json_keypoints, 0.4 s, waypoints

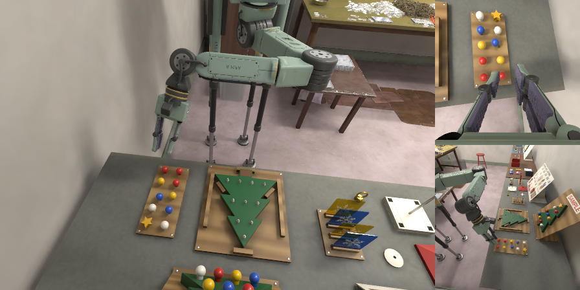R 671 -326 880, 46 -29 -84, -27 -94 18, 27. Camera 1128 -213 1392, -66 7 -74, 6 100 4
{"arm": {"points": [615.8, -291.0, 980.3, 677.5, -303.9, 875.5, 664.6, -348.8, 884.2]}}

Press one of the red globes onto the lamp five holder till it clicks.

{"arm": {"points": [616.0, -291.8, 970.9, 678.5, -304.5, 866.5, 665.5, -349.4, 875.0]}}
